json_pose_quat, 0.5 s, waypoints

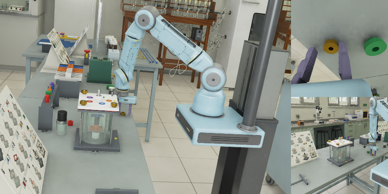R 446 -221 803, 0 0 -100, 98 -22 0, 43. Base. Camera 664 1474 1421, -19 -94 -29, -98 16 12
{"arm": {"position": [0.446, -0.221, 0.803], "rotation": [0.001, -0.779, -0.626, -0.001], "gripper": 0.043}, "base": [0.000, 0.000, 0.000]}

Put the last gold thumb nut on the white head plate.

{"arm": {"position": [0.444, -0.220, 0.796], "rotation": [0.001, -0.778, -0.628, 0.000], "gripper": 0.017}}
